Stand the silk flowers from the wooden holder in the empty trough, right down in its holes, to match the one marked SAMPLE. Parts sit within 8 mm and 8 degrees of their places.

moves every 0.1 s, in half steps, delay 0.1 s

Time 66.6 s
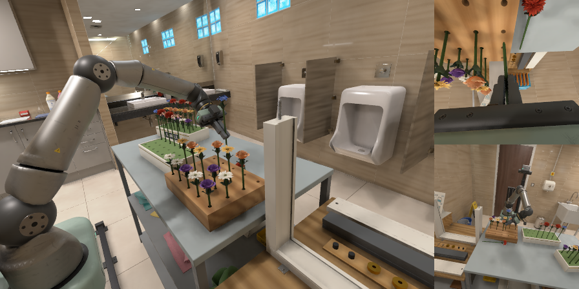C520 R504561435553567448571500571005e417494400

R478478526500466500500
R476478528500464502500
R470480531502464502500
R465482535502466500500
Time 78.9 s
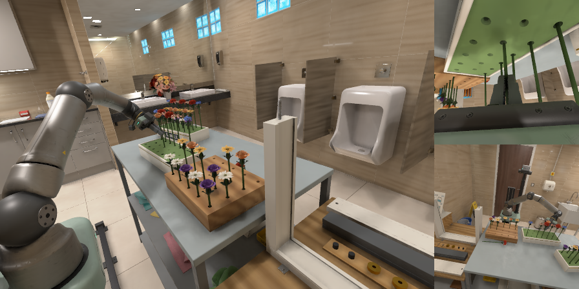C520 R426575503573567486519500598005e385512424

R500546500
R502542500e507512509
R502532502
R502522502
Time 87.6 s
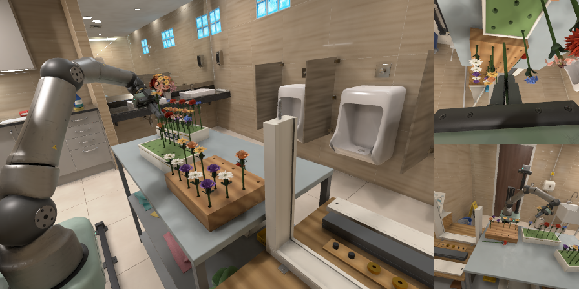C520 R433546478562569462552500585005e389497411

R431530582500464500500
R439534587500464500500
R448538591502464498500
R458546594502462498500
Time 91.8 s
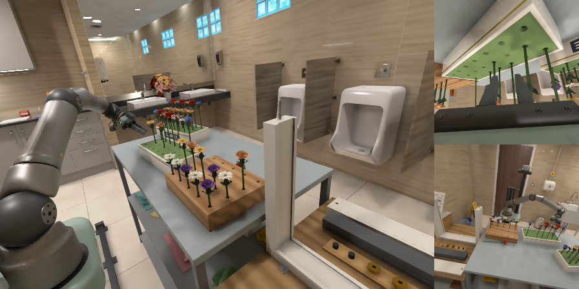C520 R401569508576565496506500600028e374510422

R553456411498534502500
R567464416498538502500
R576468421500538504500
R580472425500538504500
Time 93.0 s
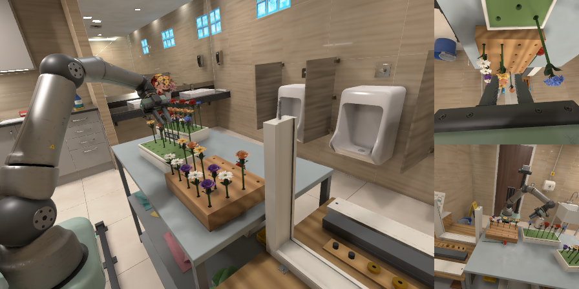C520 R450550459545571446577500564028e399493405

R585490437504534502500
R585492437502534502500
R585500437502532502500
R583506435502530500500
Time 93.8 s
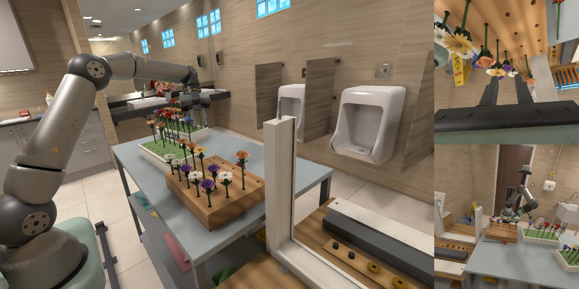C520 R487551429514574434598500520028e420497402

R567548434496518498500
R561560437494512501500
R555570437494508501500
R551572435494508499500
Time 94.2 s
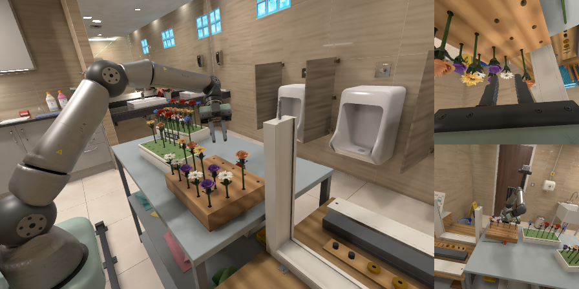C520 R501563415505571430600501508028e429502402

R551572439492508499500
R545568444494506499500e542530496
R538560447496506498500
R522548454
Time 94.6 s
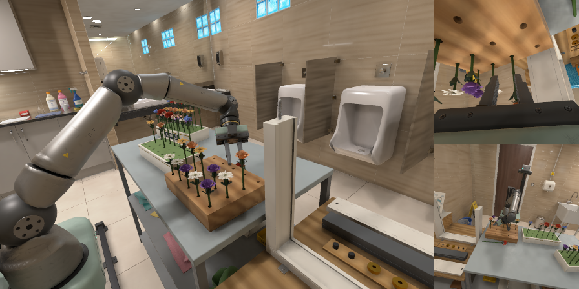C520 R512579401501568427600500502028e438509401

R509538463498500500500
R501528470
R500522476
R499512486
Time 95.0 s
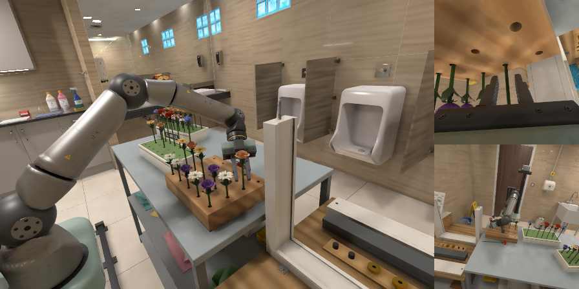C520 R514587393501567426600500501028e440509400

hold
hold
R500500500500500500472
hold
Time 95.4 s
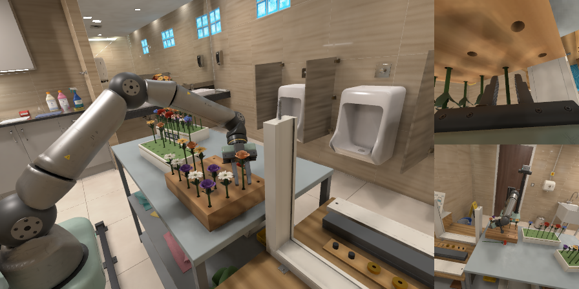C520 R514588392501567426600500501023e440509400

hold
hold
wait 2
R500484500
R500470500
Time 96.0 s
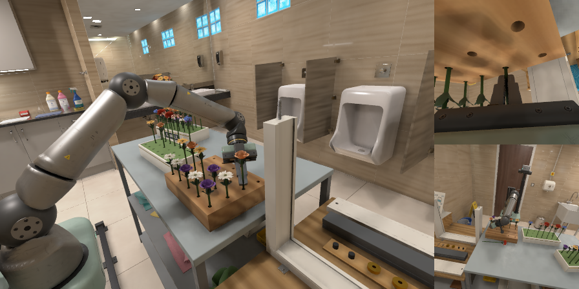C520 R514587392501567426600500501004e439509400

R500458500
R502452500
R500448500
R498446502
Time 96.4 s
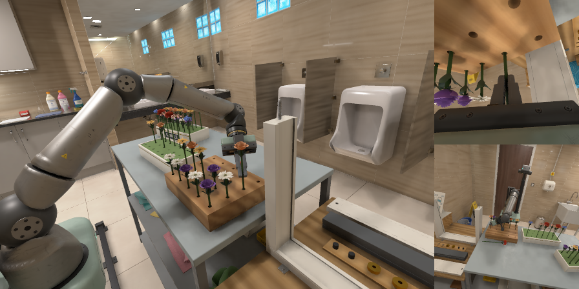C520 R514578392501567426600500501005e437505398

R491440515500492500500
R485434531500482500500
R474430552498474500500
R467432565498468500500
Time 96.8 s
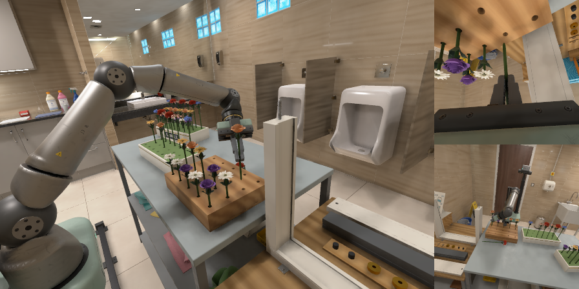C520 R511564397508567426599500510004e430499397

R460438570498466500500
R454446572500464500500
R446456577500464500500
R440462575500464500500
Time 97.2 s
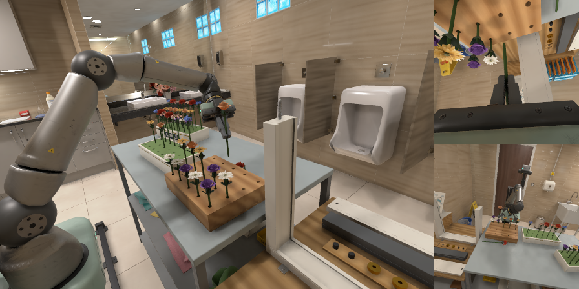C520 R502551413528567431593500537004e418492396

R436468576500464500500
R434472578502466502500e461478485
R430474578502466502500
R430476576502466502500
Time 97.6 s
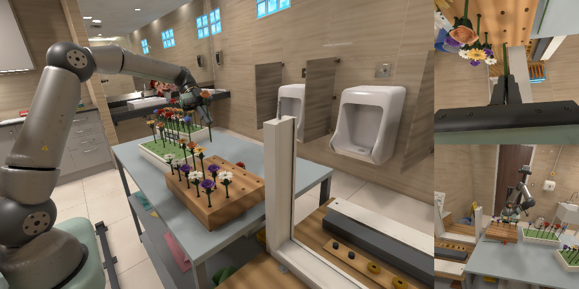C520 R488544431545567441579500561004e408487393

R428478578502466502500
R428480576502466502500
R426482577502466502500
R426482577502466502500
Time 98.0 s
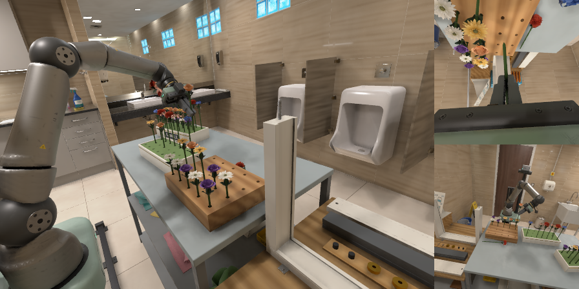C520 R472539448558569456561500580004e400484392

R426482579500466502500
R424484577500466502500
R424486577502466504500
R424486577502466504500
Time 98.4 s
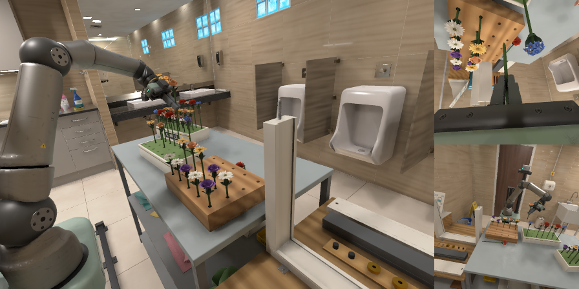C520 R455535465566570473538500593004e395485394

R424490579500464502500
R424494579500464502500
R426496577500464502500
R430500574500464502500
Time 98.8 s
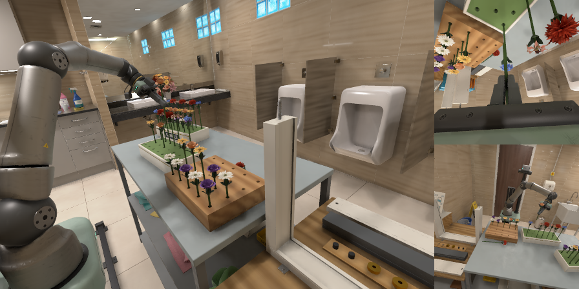C520 R438533483569572492511500599004e390487398

R432508574502464500500
R436512570502464500500
R443518567500464500500
R449528563500464500500
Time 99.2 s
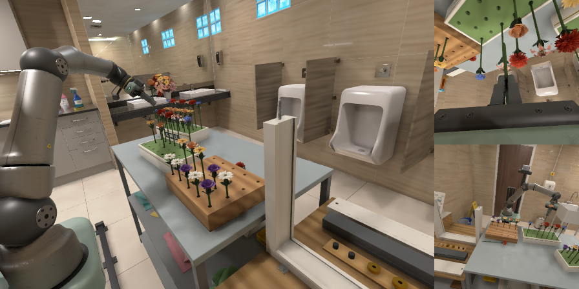C520 R424535499569572511484500599004e387490402

R460544554502464498500
R474558546502464498500
R489578535504466496500
R502594526504468496500
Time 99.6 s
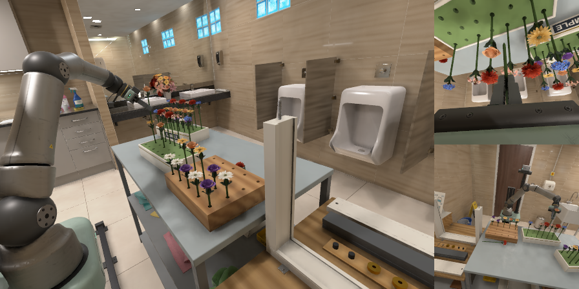C520 R416546511564571530458500591004e386491404

R508598521504470496500
R509596517504474496500e513508509
R503574512502482498500
R503546506502490500500
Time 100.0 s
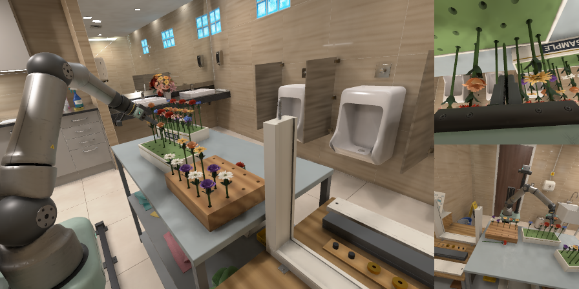C520 R417567515559567544440500580004e388492406

R502522502
hold
hold
hold
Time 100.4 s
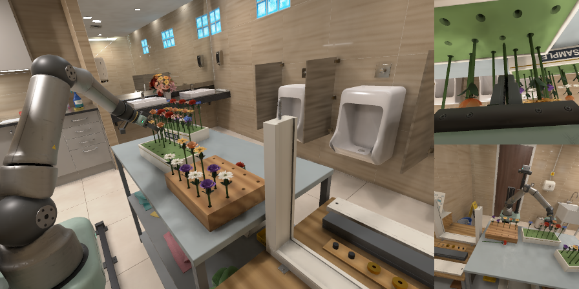C520 R417571516558567547437499578004e388493406

R500512498
R500524498
R500536500
R500542500
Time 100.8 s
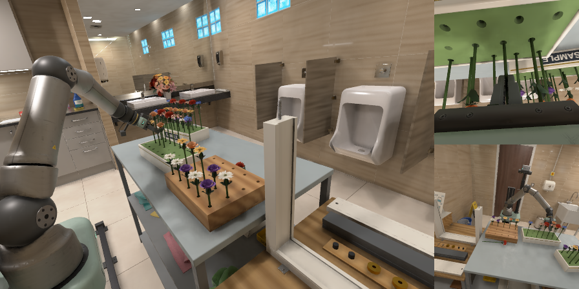C520 R417576515558567547438499578005e388494408

R500546500
R500544502
R500532500
R500520500500498500500
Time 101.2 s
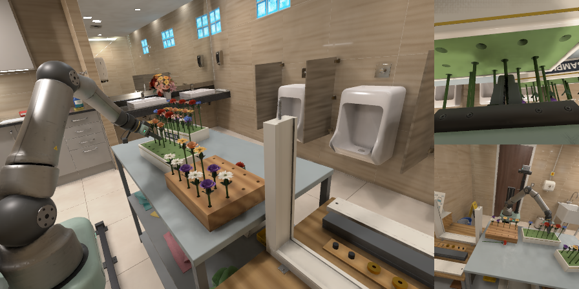C520 R417584515558567546438500578004e387497411

R500510500
hold
hold
hold
R500500502500500500524
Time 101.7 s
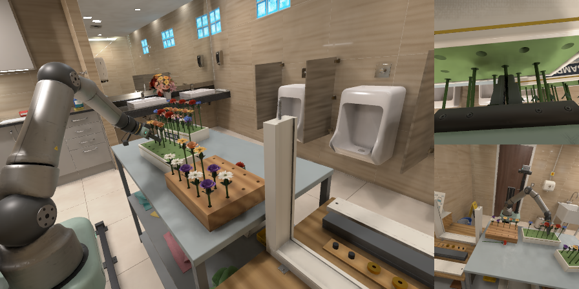C520 R417586515557567547437500578004e387497412

hold
hold
hold
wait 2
R491488489
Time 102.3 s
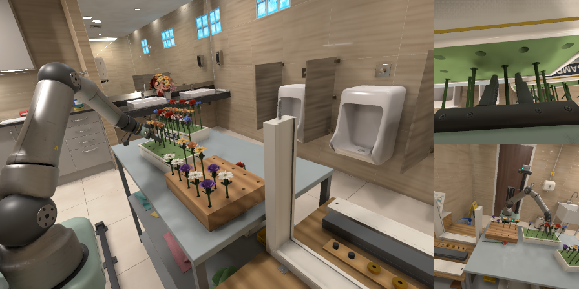C520 R417586515557567547437500578028e387497412

R484474475496500498500
R478454452490496497500
R480440431482494498500
R489434417474490496500
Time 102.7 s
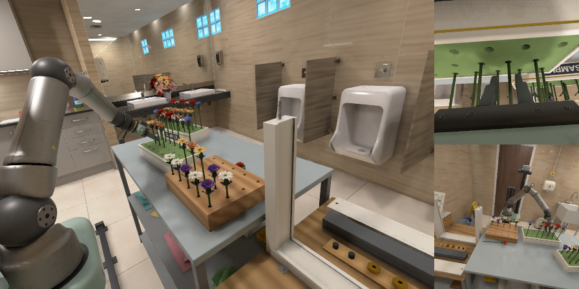C520 R414578508557569544435505576028e386490402

R503438411467488495500
R516444410465486495500
R527448411465484495500
R541452412467482493500
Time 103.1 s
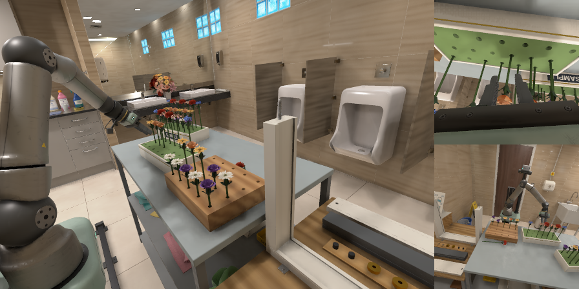C520 R415565488556576533429524566028e389480385

R555456415469482493500
R567462418469482493500
R576468423469480491500
R585476433471478492500
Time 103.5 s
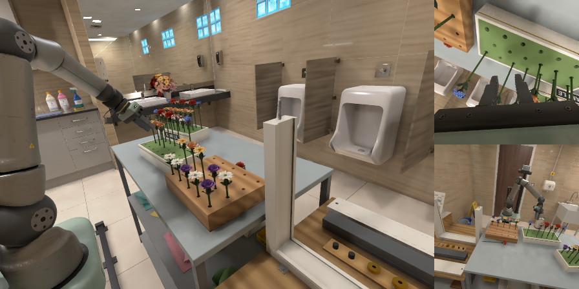C520 R427556470556579523422542547028e390475370

R594484444471478494500
R599490455471478494500
R599496463471476494500
R604504469472476496500
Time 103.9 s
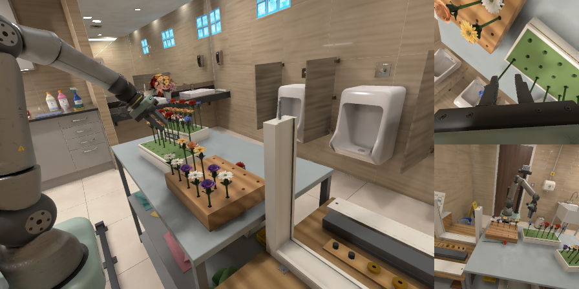C520 R448552458556581516418553522028e393474366

R606508475472476498500
R607512481472476500500
R609514485472476500500
R609518489472476502500
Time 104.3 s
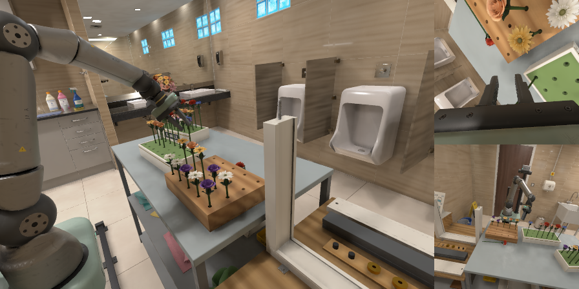C520 R472555452554584508416555495028e402477372

R605522489474476502500
R601528487472476502500
R597532486470478505500
R591540486470480507500
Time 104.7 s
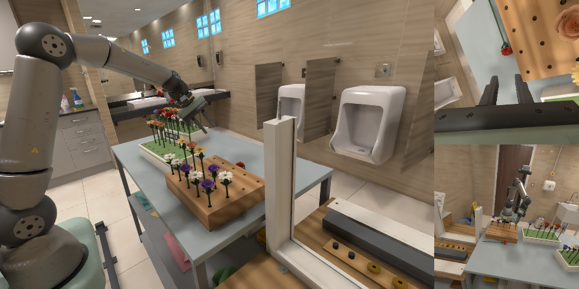C520 R495560450551586499418548468028e416484381

R583546485471482509500
R571552484469484509500
R559560483467488511500
R546568480467492511500
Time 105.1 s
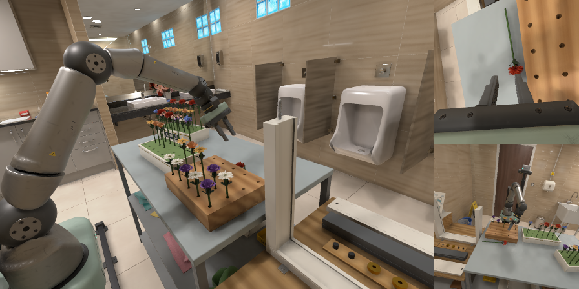C520 R512571446545588485421531448028e430495391

R540574479467494513500
R534576477469494515500
R534576475471496514500
R526560478479498510500
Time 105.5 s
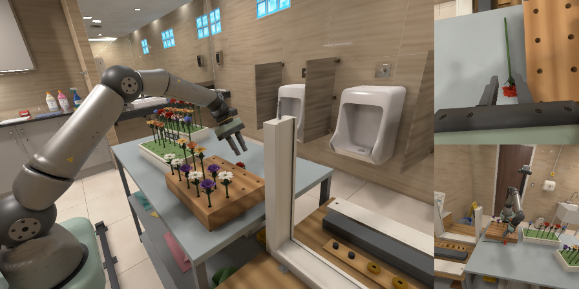C520 R521587441536587465421508439028e442511400

R517542485488498505500
R507520491
hold
hold
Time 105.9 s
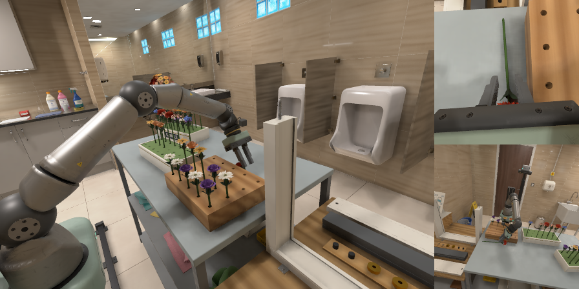C520 R524595438533585459422500438028e444515401

hold
R500500502498500500500
hold
R502508496500500500500
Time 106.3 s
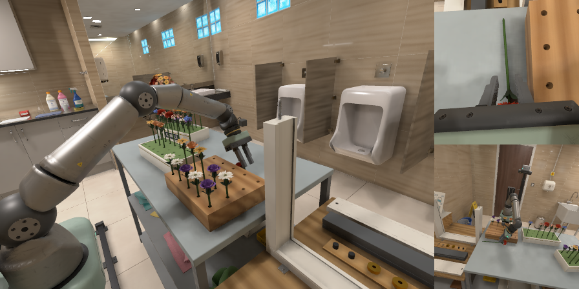C520 R524595438533584458422500438028e444516402

R507522487
R513534483
R515536483
R513532485
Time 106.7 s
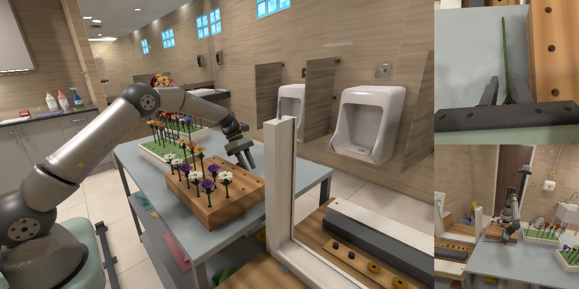C520 R526601435533585458422500438028e446517401

R511528487
R507520489
hold
hold
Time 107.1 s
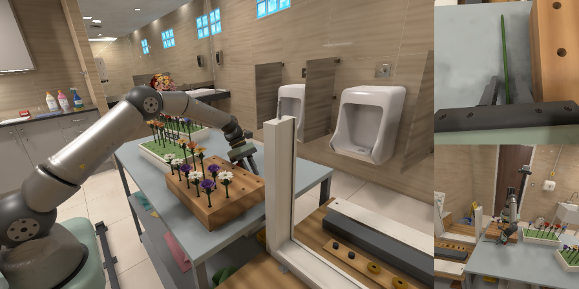C520 R528606433533585458422500438028e448519401

R500500502500500500472
hold
hold
hold
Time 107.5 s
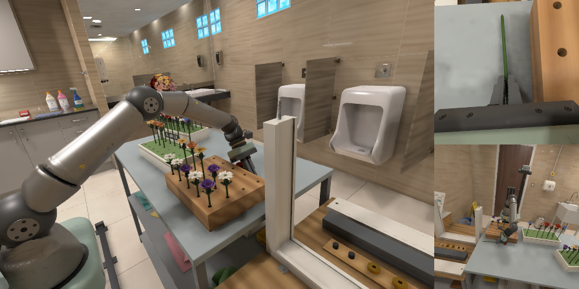C520 R528606433533585458422500438005e448519401

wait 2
R504486504
R511470507
R513454509504502498500
R511442509507506493500
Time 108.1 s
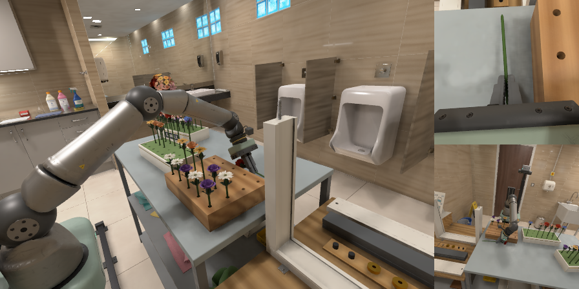C520 R530600434533585459421501438005e448518401

R507420507515512489500
R504402506521516484500
R504392504525516484500
R504392506525518486500
